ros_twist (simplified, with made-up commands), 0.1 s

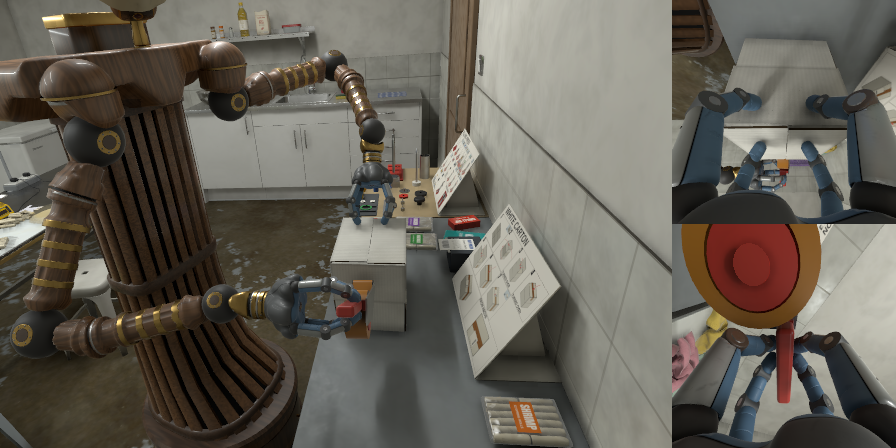R 725 -231 1016, 95 31 0, 7 -21 97, 23, tips 0 -22 177, 21 5 176, 5 21 176, -19 -4 175. L 571 237 975, 17 -50 -85, 48 79 -37, 91, tips 0 55 179, 56 0 179, 0 -55 179, -55 0 179. Base. Camera 1046 -855 1544, -44 79 -43, 89 45 -7

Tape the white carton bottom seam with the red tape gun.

right_twist: {linear: {x: 0.004, y: 0.029, z: -0.106}, angular: {x: 0.29, y: 0.00, z: 0.00}}
right_gripper: {position: 0.008}
right_thumb: {thumb_x: 0.000, thumb_y: 0.000, thumb_z: 0.000}
right_index: {index_x: 0.000, index_y: 0.000, index_z: 0.000}
right_middle: {middle_x: -0.012, middle_y: 0.001, middle_z: -0.008}
right_ring: {ring_x: 0.000, ring_y: 0.000, ring_z: 0.000}
left_twist: {linear: {x: 0.000, y: 0.000, z: 0.000}, angular: {x: 0.00, y: 0.00, z: 0.00}}
left_gripper: {position: 0.089}
left_thumb: {thumb_x: 0.000, thumb_y: 0.000, thumb_z: 0.000}
left_index: {index_x: 0.000, index_y: 0.000, index_z: 0.000}
left_middle: {middle_x: 0.000, middle_y: 0.000, middle_z: 0.000}
left_ring: {ring_x: 0.000, ring_y: 0.000, ring_z: 0.000}
cmd_vel: {linear: {x: 0.000, y: 0.000}, angular: {z: 0.00}}
